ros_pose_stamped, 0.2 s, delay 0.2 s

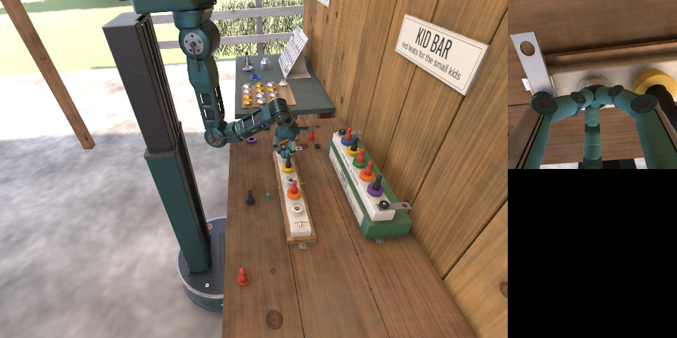R 359 -25 79, 0 0 -100, -65 -76 0, 6, tips 0 -7 152, 11 6 152, -12 7 152. Base. Camera 155 -908 747, 5 77 -64, 99 -11 -5
pose: {position: {x: 0.3595, y: -0.0248, z: 0.0793}, orientation: {x: 0.938, y: -0.346, z: -0.001, w: 0.001}}
gripper: {position: 0.0057}
thumb: {thumb_x: 0.0000, thumb_y: -0.0074, thumb_z: 0.1520}
index: {index_x: 0.0107, index_y: 0.0062, index_z: 0.1520}
middle: {middle_x: -0.0119, middle_y: 0.0069, middle_z: 0.1522}
base: {forward: 0.0000, left: 0.0000, turn_left: 0.000}

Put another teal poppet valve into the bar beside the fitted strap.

pose: {position: {x: 0.3595, y: -0.0248, z: 0.0753}, orientation: {x: 0.938, y: -0.346, z: 0.000, w: 0.001}}
gripper: {position: 0.0000}
thumb: {thumb_x: 0.0000, thumb_y: 0.0016, thumb_z: 0.1470}
index: {index_x: -0.0033, index_y: 0.0012, index_z: 0.1449}
middle: {middle_x: 0.0021, middle_y: -0.0001, middle_z: 0.1441}
